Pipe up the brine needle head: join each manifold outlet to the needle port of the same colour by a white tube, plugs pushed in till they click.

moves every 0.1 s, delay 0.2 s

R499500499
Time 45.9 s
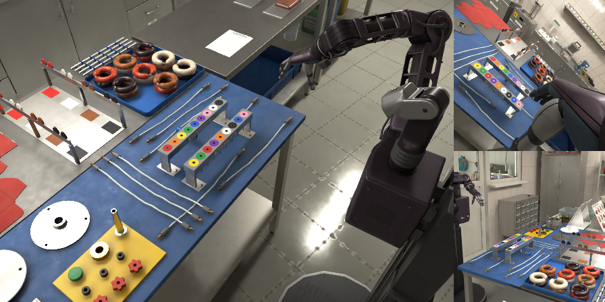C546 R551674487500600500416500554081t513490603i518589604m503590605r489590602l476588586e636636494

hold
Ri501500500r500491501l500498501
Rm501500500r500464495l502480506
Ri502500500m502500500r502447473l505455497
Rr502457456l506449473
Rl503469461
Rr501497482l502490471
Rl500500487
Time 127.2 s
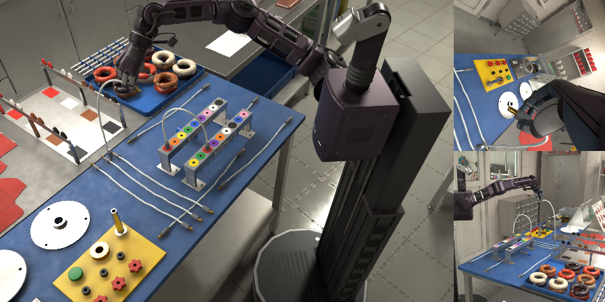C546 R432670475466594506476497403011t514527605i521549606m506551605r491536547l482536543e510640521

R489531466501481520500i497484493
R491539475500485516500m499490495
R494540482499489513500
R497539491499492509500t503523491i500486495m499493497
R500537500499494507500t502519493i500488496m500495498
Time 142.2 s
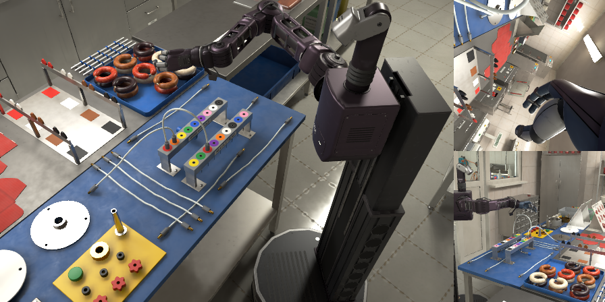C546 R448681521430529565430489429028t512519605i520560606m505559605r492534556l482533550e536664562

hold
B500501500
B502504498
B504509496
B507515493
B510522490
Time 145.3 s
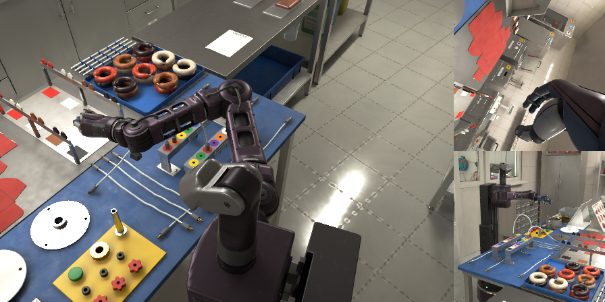C546 R408680450464529589407489466028t512519605i520560606m505559605r492534556l482533550e504664451

B517535484
B514530486
B512525488
B509519491
B506513494
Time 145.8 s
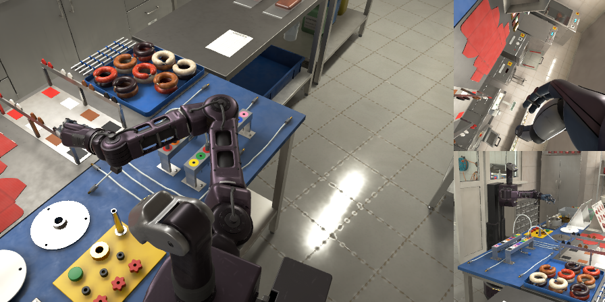C546 R399681442470529591405488472028t512519605i520560606m505559605r492534556l482533550e496664436

B503507497
hold
hold
hold
hold
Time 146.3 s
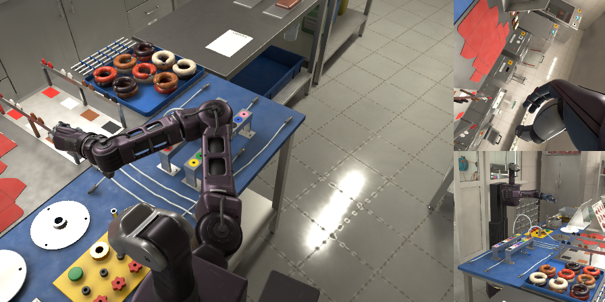C546 R397680440472529591404488474028t512519605i520560606m505559605r492534556l482533550e493664432

hold
R498502497498501499500
R496505497495502498500
R492510495490505496500
R488515493485507494500
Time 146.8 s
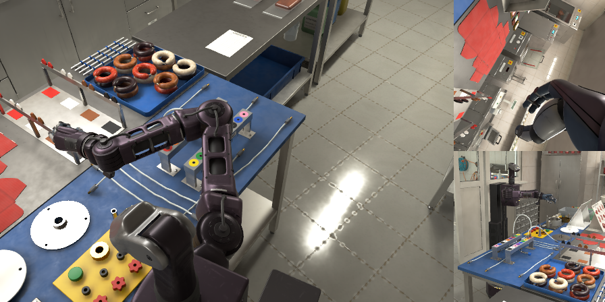C546 R397681440472530591404489474028t512519605i520560606m505559605r492534556l482533550e493664432

R484521491480510492500
R481526490476511492500
R479529489473513492500
R478530489471514493500
R480530491471516495500
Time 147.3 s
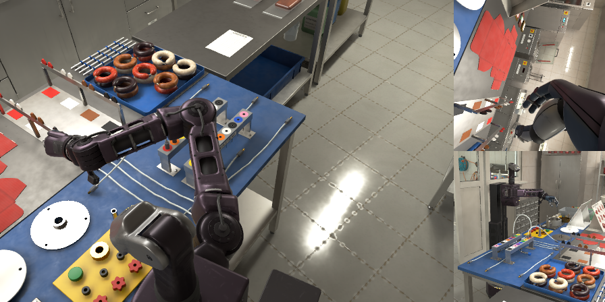C546 R391690437487555582401494489028t512519605i520560606m505559605r492534556l482533550e481662430

R483531494473517498500e474504492
R491532502477520500500e483509495
R498534511480523502500e488513497
R507537521485527504500
R513537529490529505500
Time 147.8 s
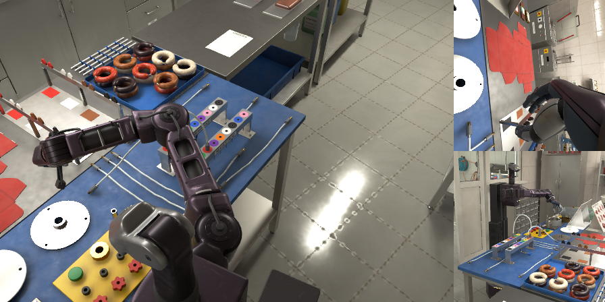C546 R383706433510586550401502517028t512519605i520560606m505559605r492534556l482533550e466663426

R519539534493531505500
R521539537495533505500
R522539538496533506500
R521537536497531506500
R519533531498527505500
